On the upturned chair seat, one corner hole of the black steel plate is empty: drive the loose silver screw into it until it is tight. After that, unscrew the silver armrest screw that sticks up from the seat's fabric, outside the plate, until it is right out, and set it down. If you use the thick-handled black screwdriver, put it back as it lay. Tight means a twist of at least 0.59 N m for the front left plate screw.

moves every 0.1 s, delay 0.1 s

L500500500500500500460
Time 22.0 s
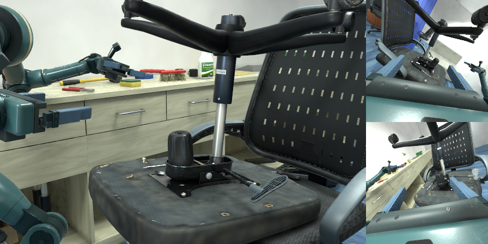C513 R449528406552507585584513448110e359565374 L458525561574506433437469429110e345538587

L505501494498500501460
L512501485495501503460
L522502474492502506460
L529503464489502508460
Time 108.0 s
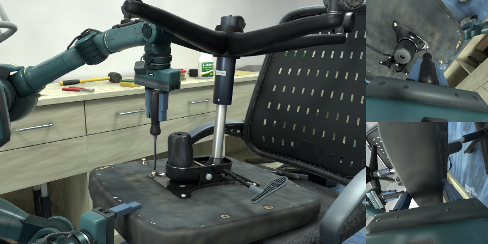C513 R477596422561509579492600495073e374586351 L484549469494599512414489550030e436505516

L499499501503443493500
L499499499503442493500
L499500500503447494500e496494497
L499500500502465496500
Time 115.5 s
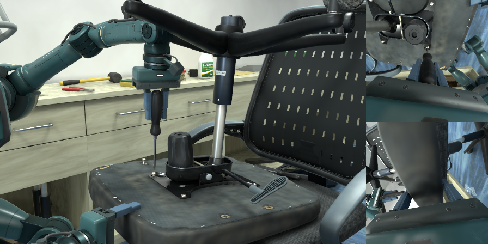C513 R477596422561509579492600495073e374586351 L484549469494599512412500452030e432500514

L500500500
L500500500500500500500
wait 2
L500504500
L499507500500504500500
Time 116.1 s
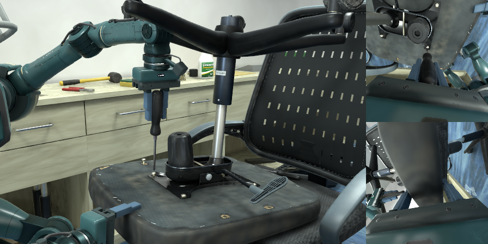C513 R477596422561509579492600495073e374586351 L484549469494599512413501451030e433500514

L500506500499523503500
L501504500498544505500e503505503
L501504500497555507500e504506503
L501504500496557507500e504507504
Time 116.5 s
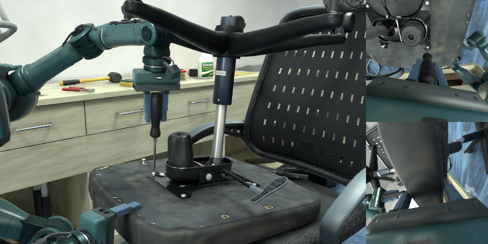C513 R477596422561509579492600495073e374586351 L484551469494599512402497480030e433501515

L502504500496557507500e504508504
L502504500496557507500e505508503
L501504499496558507500e504507504
L501504499496558507500e504507504
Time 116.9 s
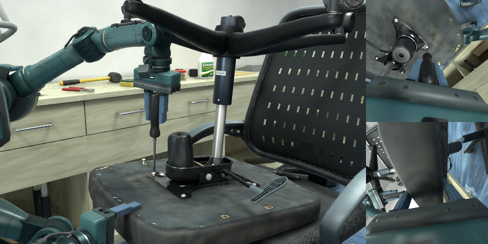C513 R477596422561509579492600495073e374586351 L484551469494599512419488558030e435504515

L501504499496558507500e504507503
L501504499496558507500e504507503
L501504499496558507500e503507503
L501504498496558507500e502506503
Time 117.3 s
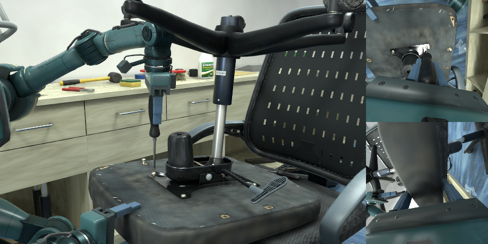C513 R477596422561509579492600495073e374586351 L484551469494599513500487599030e436506516

L500504498495558507500e503506504
L500504498495558507500e503506504
L499504498495559507500e504505504
L499504498495558508500e503506504
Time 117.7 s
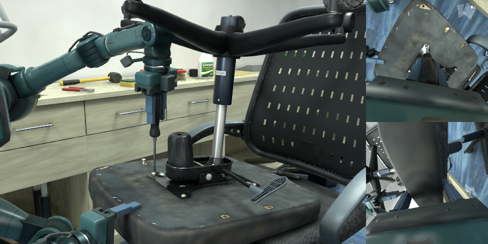C513 R477596422561509579492600495073e374586351 L484551469494599513566494575030e437508516

L499505499495558508500e503506504
L500503500496558507500e503505504
L499503499496558507500
L499503500496558507500
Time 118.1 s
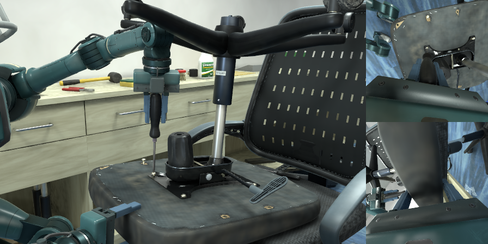C513 R477596422561509579492600495073e374586351 L484551468494599513600506501030e438510517

L499502501496557507500e502505504
L499502501496558508500
L500502501496558508500e501504503
L499502501496558508500
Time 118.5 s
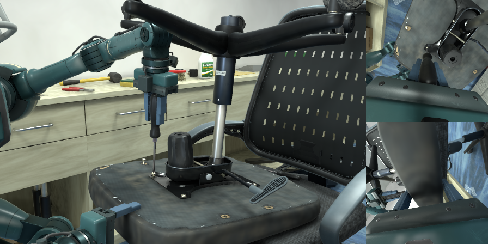C513 R477596422561509579492600495073e374586351 L483551468495599512559513420030e439512518

L499503501496557507500
L499503501497558507500e502504502
L500503501497558508500
L501503501497554508500
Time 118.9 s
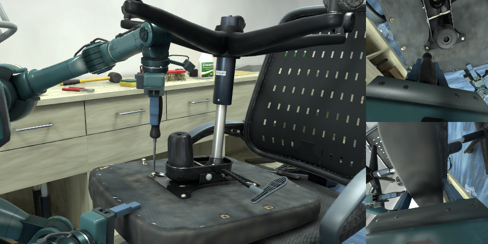C513 R477596422561509579492600495073e374586351 L483551469495599512480511403030e439513519

L500502501498535505500
hold
hold
hold
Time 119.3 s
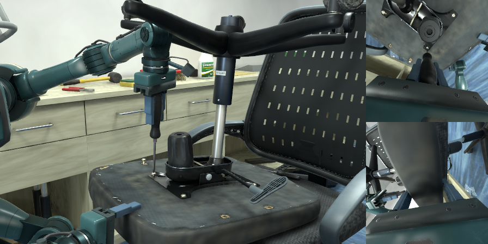C513 R477596422561509579492600495073e374586351 L483551469495599512442507419030e440514519

L500498501
L500494501500497500500
L500494500501477498500e497493498
L500497499503456495500e497493497
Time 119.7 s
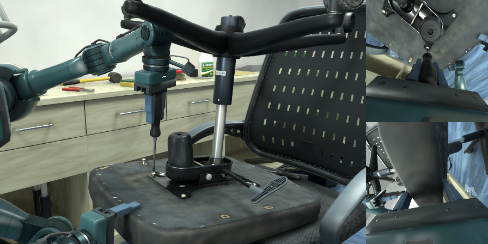C513 R477596422561509579492600495073e374586351 L483550469494599511446507416030e440514519

L500499499504445493500
L500500499504443493500
L500499499503443493500e498496499
L500499499503443493500
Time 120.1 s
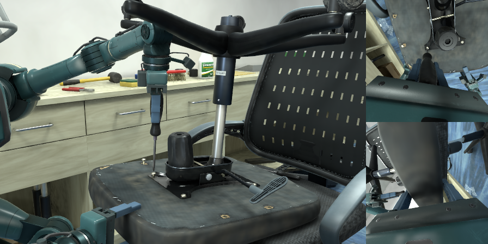C513 R477596422561509579492600495073e374586351 L484550469494599512522513403030e439512518

L500499499503443493500
L500500499503442493500e499496499
L501500499503442493500
L501499499504442493500
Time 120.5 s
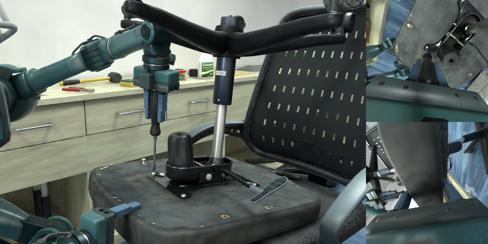C513 R477596422561509579492600495073e374586351 L484550468494599512587511451030e438511517

L501500500504443494500e497495496
L501500501503443493500
L501499500503443493500
L501500500503443493500
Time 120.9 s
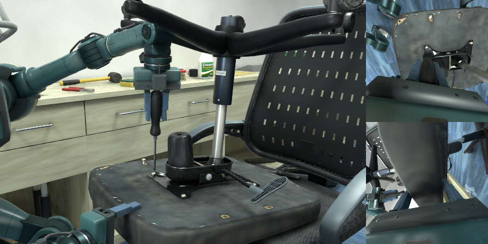C513 R477596422561509579492600495073e374586351 L484550468495599512595502531030e437509516

L500500501503443493500e498495499
L500500501503443493500
L500499501503443493500
L500499501503443494500e498494499
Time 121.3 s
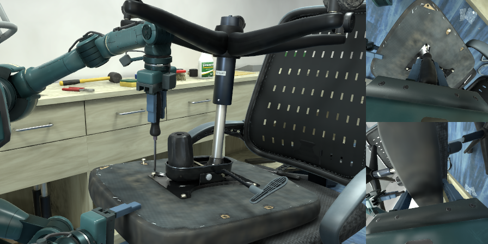C513 R477596422561509579492600495073e374586351 L484550468494599512540491591030e437507516

L500499501503443493500
L500499501503443493500
L500499501503442493500e497495499
L500499501503443493500
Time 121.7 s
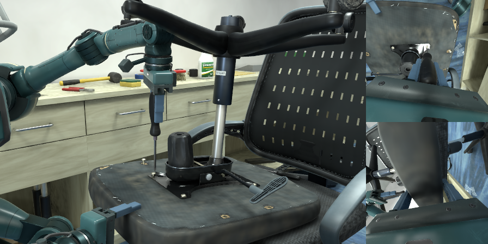C513 R477596422561509579492600495073e374586351 L485550469494599512459487590030e436506516

L499499500503443493500
L499500501503443493500e496493499
L499499501503442493500
L499499500503443493500
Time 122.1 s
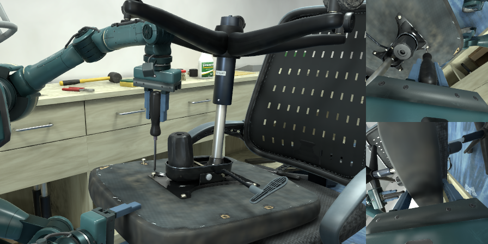C513 R477596422561509579492600495073e374586351 L484550469494599512405491531030e435503515

L499499500503443493500e496493498
L499499500503447494500
L499499500502465496500
hold
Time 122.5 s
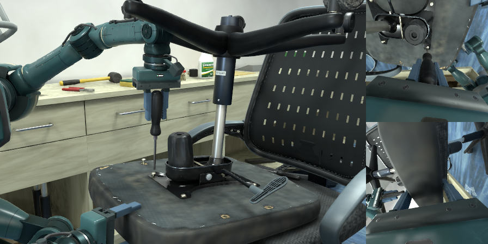C513 R477596422561509579492600495073e374586351 L484549469494599512411500455030e433501515

hold
L500500500500500500500
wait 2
L499499500
hold
L500500500
L499504500
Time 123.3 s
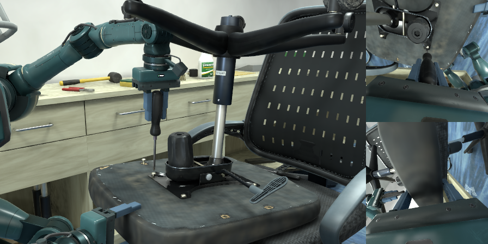C513 R477596422561509579492600495073e374586351 L484550469494599512413501451030e433500515

L498508500500503500500
L499507501499522502500e501500503
L500503501498544505500e502503502
L501503501498555507500
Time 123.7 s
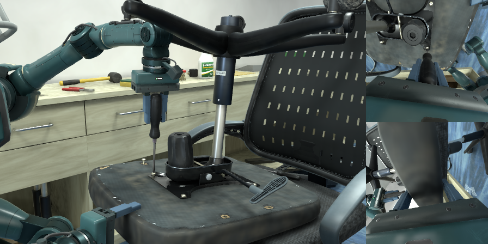C513 R477596422561509579492600495073e374586351 L483551469495599511402497480030e433501516

L501503501497557507500
L502503501497558507500e505507502
L501503500497559507500
L501503500498559507500
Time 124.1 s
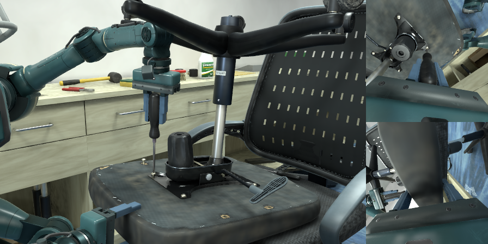C513 R477596422561509579492600495073e374586351 L484551469494599512419488558030e435504517

L501503500497558506500e504506501
L501503500497558507500
L501503499497558507500
L501503499497558506500e503505501
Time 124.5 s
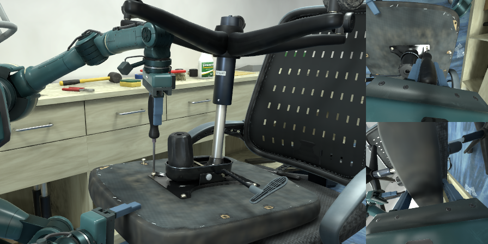C513 R477596422561509579492600495073e374586351 L484551469494599512480487597030e436506517

L501503499496557506500
L500503499496558507500
L500503499496558507500e503505502
L500503499496558507500
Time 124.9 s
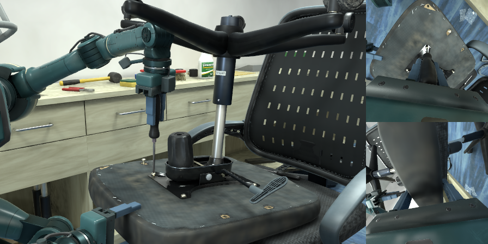C513 R477596422561509579492600495073e374586351 L484551468494599513567495574030e437509517

L499503499496558507500
L499503499496558507500e502505504
L499503500496558507500
L499503500496558508500
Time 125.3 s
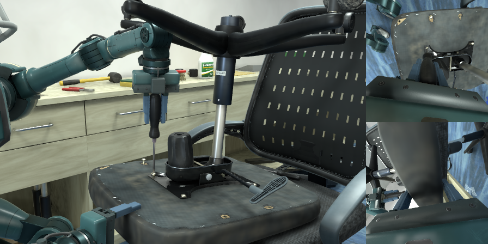C513 R477596422561509579492600495073e374586351 L483551468495599513599504512030e438510517

L499503500496558508500e502504502
L499503500496558508500
L499503500496558508500
L499503501496559508500e502505504
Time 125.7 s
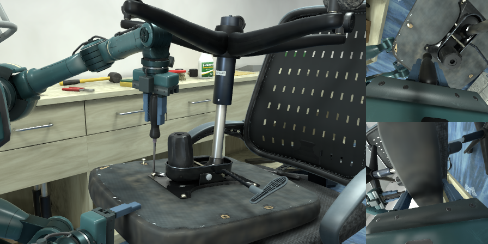C513 R477596422561509579492600495073e374586351 L483551468495599513568513428030e439512518

L499503501496559508500
L499503501496558508500
L499503501497558508500e501504502
L499503501497558508500
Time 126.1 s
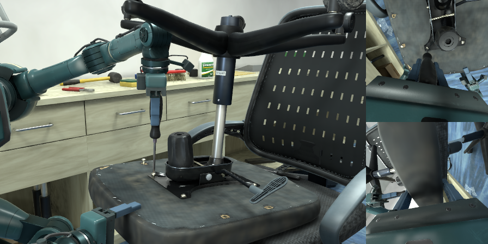C513 R477596422561509579492600495073e374586351 L483551469495599512501512401030e439513519

L499503501497554507500
L500503501498535505500
L500503501499514503500
hold
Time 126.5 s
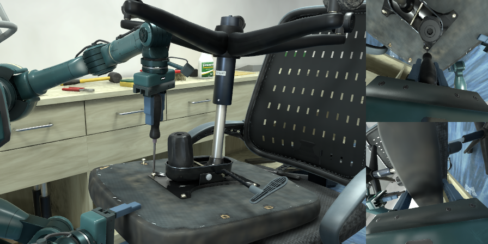C513 R477596422561509579492600495073e374586351 L483551469495599512443507418030e440514519

hold
L500498501
L500495501500496500500
L499494500502477498500e497494497
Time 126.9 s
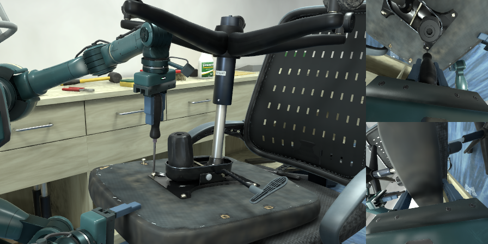C513 R477596422561509579492600495073e374586351 L483551469494599512444506418030e440514519

L499497499503456495500e497494498
L500499499503446493500
L500500499503443493500
L500499499503443493500e499496498
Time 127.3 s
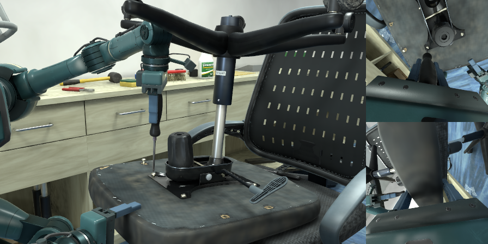C513 R477596422561509579492600495073e374586351 L483550469495599512511512401030e439513518

L500500499503442493500
L500499499503443493500e498495498
L500500499503443493500
L501499499503443493500
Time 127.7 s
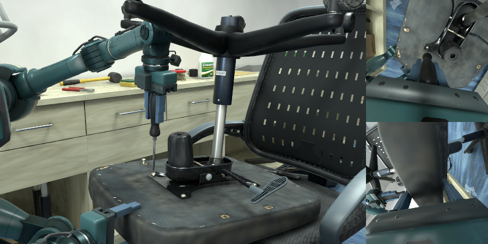C513 R477596422561509579492600495073e374586351 L483550468494599512575512435030e439511518

L501500500503443494500e498495497
L501500500503442494500
L501499500503443493500
L501499500503443493500e498496499
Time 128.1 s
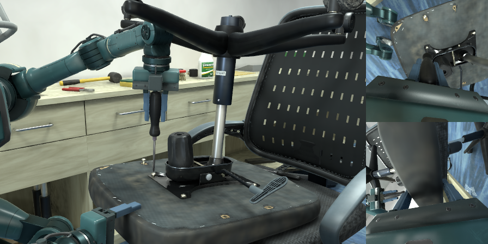C513 R477596422561509579492600495073e374586351 L484550468494599512599505512030e438510517

L501499500504443493500
L500499501503443493500
L500500501503443493500e498495500
L500500501503443493500
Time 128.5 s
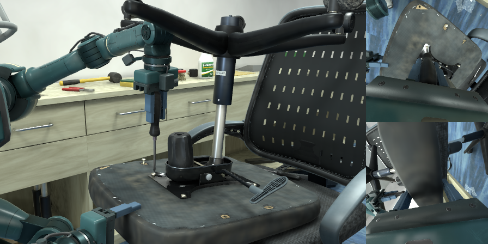C513 R477596422561509579492600495073e374586351 L484550468495599512559494581030e437508516

L500499500503442493500
L500499501503442493500e497494499
L500499502503443493500
L500499501503443493500
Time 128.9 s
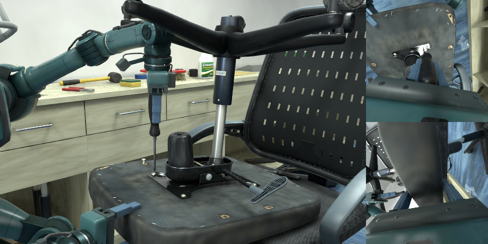C513 R477596422561509579492600495073e374586351 L484550469494599512479487597030e436506516

L500500501503442493500e497494499
L499500501503443493500
L499499501503443493500
L499499501503443493500e496493499
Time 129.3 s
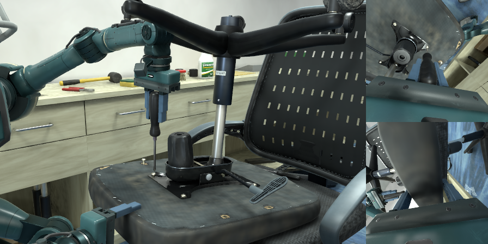C513 R477596422561509579492600495073e374586351 L484550469494599512409490540030e435503516

L499499500503443493500
L498499499503443493500
L499500500503446493500e495493498
L499499500502466496500
